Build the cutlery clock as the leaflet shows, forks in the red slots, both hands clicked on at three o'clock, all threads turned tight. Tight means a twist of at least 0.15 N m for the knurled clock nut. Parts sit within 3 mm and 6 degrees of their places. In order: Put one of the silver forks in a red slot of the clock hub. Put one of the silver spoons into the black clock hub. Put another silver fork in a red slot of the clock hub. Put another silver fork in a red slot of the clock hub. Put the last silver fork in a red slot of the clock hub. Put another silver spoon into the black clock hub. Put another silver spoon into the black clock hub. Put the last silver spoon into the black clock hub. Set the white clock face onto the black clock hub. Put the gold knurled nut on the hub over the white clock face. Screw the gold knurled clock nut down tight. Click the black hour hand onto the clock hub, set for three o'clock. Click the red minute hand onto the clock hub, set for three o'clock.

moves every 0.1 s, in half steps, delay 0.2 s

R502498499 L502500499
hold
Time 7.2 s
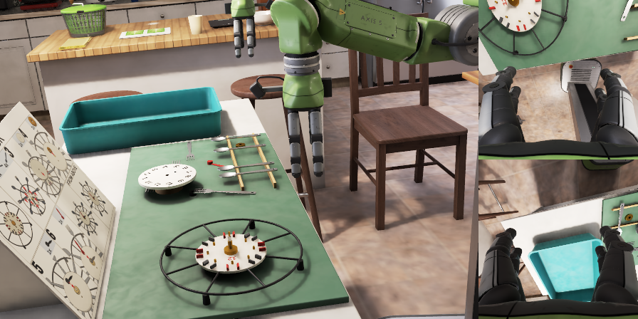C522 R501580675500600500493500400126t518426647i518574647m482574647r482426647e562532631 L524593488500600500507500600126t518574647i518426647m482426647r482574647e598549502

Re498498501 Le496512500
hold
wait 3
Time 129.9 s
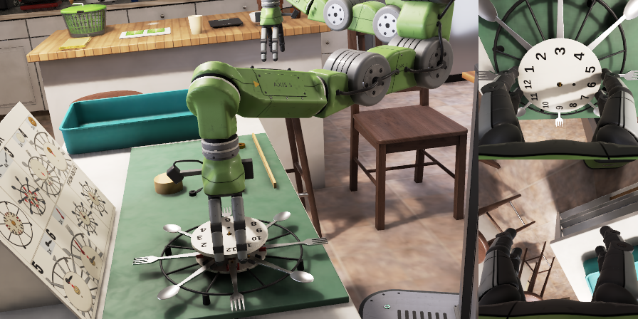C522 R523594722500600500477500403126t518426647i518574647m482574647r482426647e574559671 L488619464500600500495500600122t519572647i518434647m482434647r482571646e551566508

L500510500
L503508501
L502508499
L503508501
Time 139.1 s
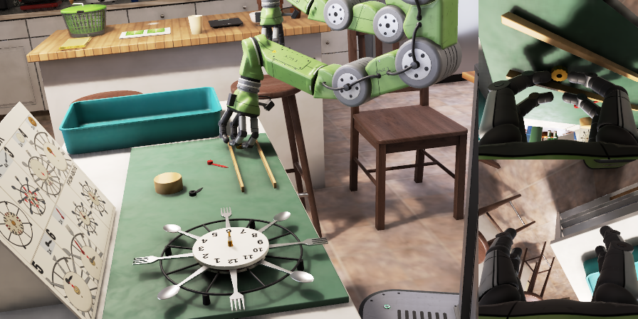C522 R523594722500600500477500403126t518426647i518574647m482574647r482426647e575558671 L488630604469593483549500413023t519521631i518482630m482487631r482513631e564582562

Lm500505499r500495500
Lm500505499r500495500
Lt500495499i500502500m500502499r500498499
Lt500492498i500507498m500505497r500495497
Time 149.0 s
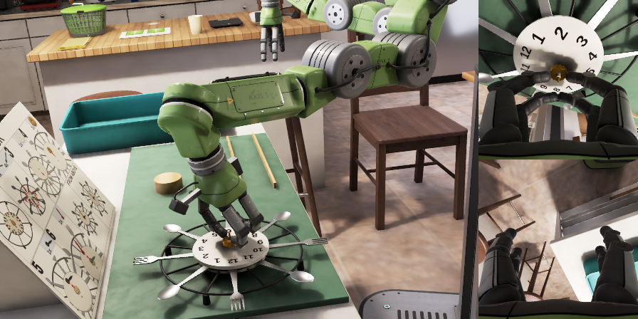C522 R523594722500600500477500403126t518426647i518574647m482574647r482426647e575558671 L492621468517598514437500577022t519519631i518481631m482492631r482508631e545562503

L502506504480482522500t500507500i500494500m500487500r500513500
Lt500504499i500498500
L502502499497498504500t500498499i500502500
Lt500496500i500504500
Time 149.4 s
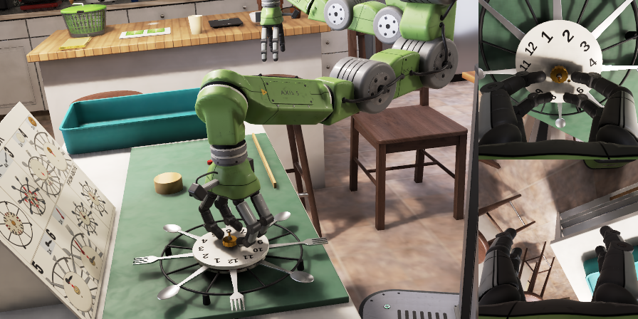C522 R523594722500600500477500403126t518426647i518574647m482574647r482426647e574558671 L492623468500600500427500568035t519526631i518475631m482481631r482519631e555571511

hold
Lt500494500m500503500r500497500
Lt500494500i500505500m500505500r500495500
Lt500498500i500505500m500505500r500495500
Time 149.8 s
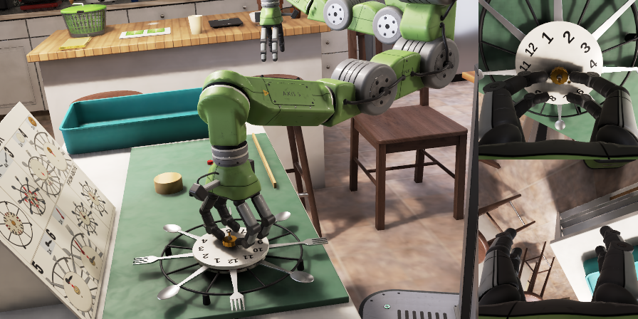C522 R523594722500600500477500403126t518426647i518574647m482574647r482426647e574558671 L492623468500600500427500569027t519521631i518478631m482479631r482521631e555571511

Lt500502499i500505500m500505500r500495500
Li500501500m500505500r500494500
Lm500505500
Lm500505500r500494500
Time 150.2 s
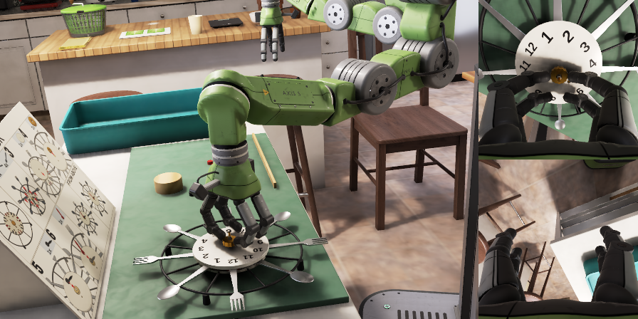C522 R523594722500600500477500403126t518426647i518574647m482574647r482426647e574558671 L492623468500600500427500569023t519521631i518482631m482485631r482515631e555571511

Lm500505500r500494500
Lm500505500r500494500
Lm500505500r500494500
Lt500497500i500501499r500499499
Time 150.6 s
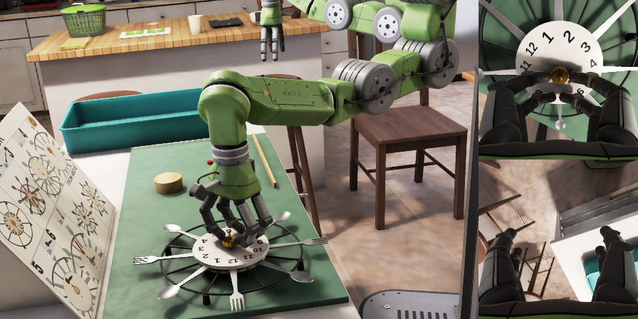C522 R523594722500600500477500403126t518426647i518574647m482574647r482426647e574558671 L492623468500600500427500569024t519522630i518482631m482491631r482508631e555571511

Lt500494499i500506498m500504497r500496497
Lt500491497i500510495m500508494r500492494
Lt500490495i500513493m500511492r500488492
L502500499500502500500
L504500498500516500500t500490496i500514493m500512493r500488493
L504500495500538500500
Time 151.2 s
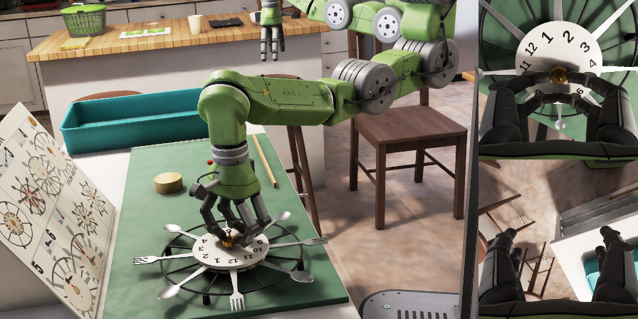C522 R523594722500600500477500403126t518426647i518574647m482574647r482426647e574558671 L492623468500600500427500569019t519518630i518483630m482494630r482505630e555571511

L506500490500570500500
L508500485499598498500i500515493
L506502481499616498500
L503502480500622500500
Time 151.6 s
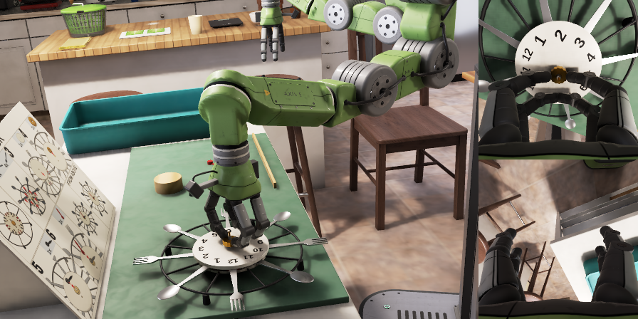C522 R523594722500600500477500403126t518426647i518574647m482574647r482426647e574558671 L492623467500600500456500590019t519518631i518483631m482494629r482505630e555572510

L499502480500622500500
L494502480499622498500
L489502483499624498500
L486502487499624498500
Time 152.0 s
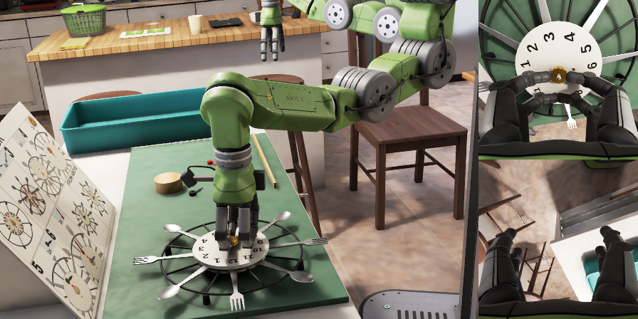C522 R523594722500600500477500403126t518426647i518574647m482574647r482426647e574558671 L493623463499600500538501592019t519518631i518483631m482494629r482505630e554575508

L484502490500624500500
L483502493500624500500
L483502498500624500500
L483502502499624498500
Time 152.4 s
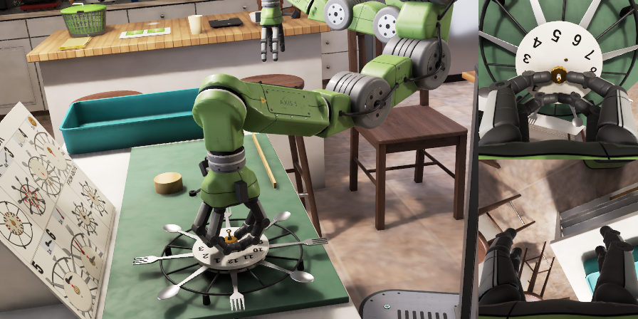C522 R523594722500600500477500403126t518426647i518574647m482574647r482426647e574558671 L490623461500600500595500530019t519518631i518483631m482494629r482505630e550576505

L483502507499624498500
L486502512500624500500
L490502515500624500500
L491502518500624500500
